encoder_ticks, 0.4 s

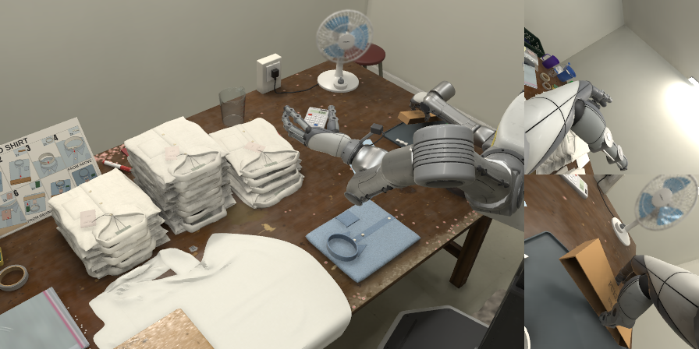R joints 8 29 16 82 6 -59 -1, 546 -678 71, -7 -33 -94, 95 -30 4, 31, tips 13 15 134, 16 79 135, 7 47 75, -11 44 66. L joints -15 134 -12 140 -36 -68 -111, 542 306 627, 76 -63 16, -63 -77 -3, 104, tips 9 10 133, 25 -112 135, 7 -113 135, -11 -113 131. Torso joints 823. Base. Camera -18 1283 1373, 45 -61 -65, -81 -59 0
2140,2376,2234,2976,2114,1381,2040,31,13,15,134,16,79,135,7,47,75,-11,44,66,1873,3577,1907,3636,1635,1279,789,104,9,10,133,25,-112,135,7,-113,135,-11,-113,131,823,0,0,2048

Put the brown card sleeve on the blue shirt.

2144,2402,2246,3052,2138,1294,2036,24,12,21,134,17,74,136,7,47,76,-11,44,67,1873,3577,1907,3635,1635,1279,789,104,9,10,133,25,-112,135,7,-113,135,-11,-113,131,823,0,0,2048
